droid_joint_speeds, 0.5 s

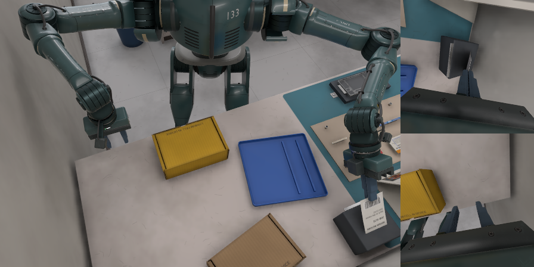R joints 121 55 -118 103 -74 84 23, 455 -281 143, 1 0 -100, 35 -94 0, 40. L joints 92 63 -90 93 53 -65 150, 614 416 146, 65 26 -71, 66 26 71, 0. Torso joints 308. Base. Camera 864 -17 865, -52 -2 -86, -2 100 -1

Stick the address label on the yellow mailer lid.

[0.00, 0.00, 0.00, 0.00, 0.00, 0.00, 0.00, 0.64, 0.03, 0.03, 0.16, 0.45, 0.23, 0.02, -0.33, 1.00, -0.001, 0.000, 0.000, 0.000]
